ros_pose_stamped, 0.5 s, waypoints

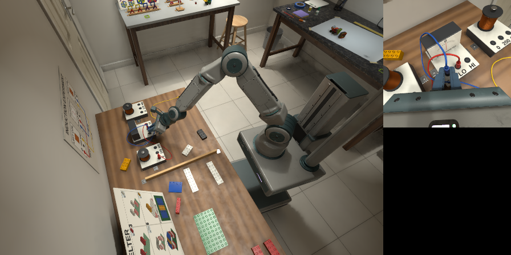R 633 -279 78, 65 -28 -71, -40 -92 0, 11. Base. Camera 597 372 957, -17 -55 -82, -96 29 0
pose: {position: {x: 0.6327, y: -0.2791, z: 0.0778}, orientation: {x: 0.905, y: -0.187, z: 0.375, w: 0.077}}
gripper: {position: 0.0107}
base: {forward: 0.0000, left: 0.0000, turn_left: 0.000}

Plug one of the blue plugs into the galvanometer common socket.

pose: {position: {x: 0.6336, y: -0.2795, z: 0.0569}, orientation: {x: 0.900, y: -0.186, z: 0.386, w: 0.080}}
gripper: {position: 0.0003}
